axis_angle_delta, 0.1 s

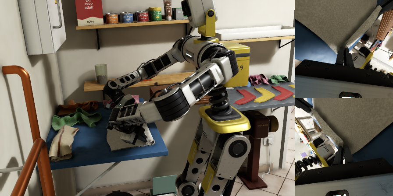R 343 -129 32, -52 48 -71, 52 -48 -71, 6. L 335 73 32, -47 -53 -71, -48 -52 71, 4. Base. Camera 452 1213 588, -12 -94 -31, -99 14 -5

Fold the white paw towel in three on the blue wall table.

right position: 0.4 -0.1 0.0; rotation: -0.99 -0.04 0.10 0.2; gripper: 0.7
left position: 0.4 0.0 -0.2; rotation: 0.78 0.61 0.16 0.5; gripper: 0.2
base: 0.0 0.0 0.0
